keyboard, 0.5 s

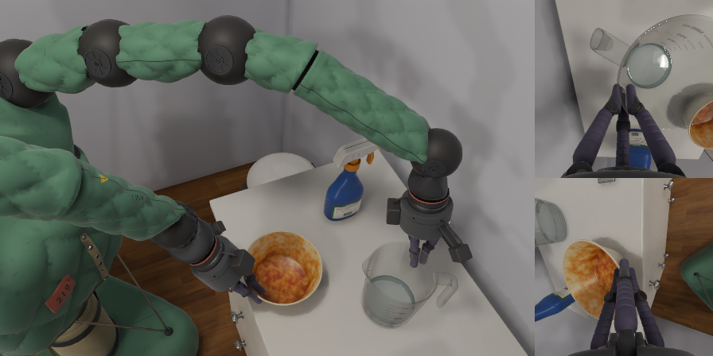R -18 826 373, 53 84 -10, -61 30 -73, 8. L 282 764 417, 10 98 -20, -66 -8 -75, 8. Camera 880, 0 78 62, 100 -1 0

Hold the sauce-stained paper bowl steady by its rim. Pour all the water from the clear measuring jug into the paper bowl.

R> x8 L> a1 r4 x8
